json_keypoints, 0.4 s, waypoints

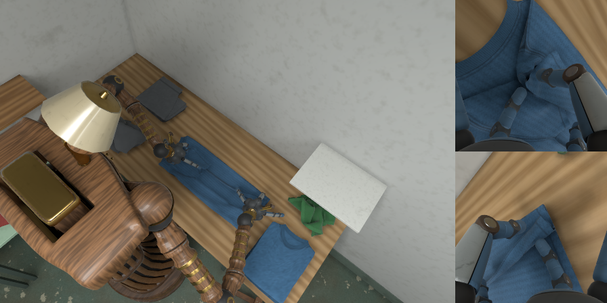R 598 -445 845, 73 10 -67, -66 -10 -74, 30, tips 0 -25 179, 146 0 158, 0 25 179, -146 0 158. L 531 92 846, 52 0 -86, 86 0 52, 30, tips 0 25 179, 146 0 158, 0 -25 179, -137 0 165. Base. Camera -65 -626 2520, 41 27 -87, 64 -77 6
{"right": {"points": [510.1, -456.8, 925.3, 614.9, -442.0, 863.5, 581.6, -447.2, 826.2], "thumb": [0.0, -25.1, 178.7], "index": [145.5, 0.0, 157.7], "middle": [-0.3, 24.8, 179.1], "ring": [-145.9, 0.0, 157.6]}, "left": {"points": [468.5, 91.3, 948.5, 552.2, 91.6, 858.8, 508.9, 91.8, 832.7], "thumb": [0.0, 24.9, 178.8], "index": [145.6, 0.0, 157.7], "middle": [-0.4, -25.2, 179.3], "ring": [-137.0, 0.0, 165.2]}, "base": [0.0, 0.0, 0.000]}

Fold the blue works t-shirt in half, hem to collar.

{"right": {"points": [547.4, -445.0, 957.4, 618.5, -443.6, 857.6, 572.8, -447.5, 837.5], "thumb": [0.0, -24.9, 179.4], "index": [145.6, 0.0, 157.6], "middle": [-0.3, 25.2, 179.2], "ring": [-145.8, 0.0, 157.7]}, "left": {"points": [481.2, 88.3, 977.2, 546.6, 88.7, 873.5, 499.7, 88.7, 856.0], "thumb": [0.0, 24.9, 178.7], "index": [145.7, 0.0, 157.6], "middle": [-0.3, -25.1, 179.3], "ring": [-144.4, 0.0, 159.4]}, "base": [0.0, 0.2, 0.000]}
